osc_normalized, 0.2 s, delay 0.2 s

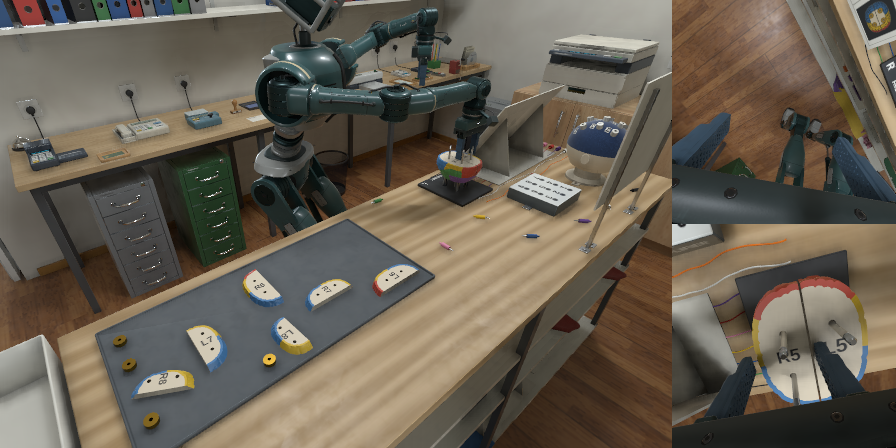R 571 27 126, 0 -1 -100, -56 -83 0, 64. L 368 331 284, 0 0 -100, 19 -98 0, 110. Base. Camera 531 -1229 642, -26 79 -56, 95 31 -2

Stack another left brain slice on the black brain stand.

[-0.035, -0.054, 0.099, 0.000, 0.000, 0.000, -0.16, 0.000, 0.000, 0.000, 0.000, 0.000, 0.000, -1.00, 0.000, 0.000, 0.000]
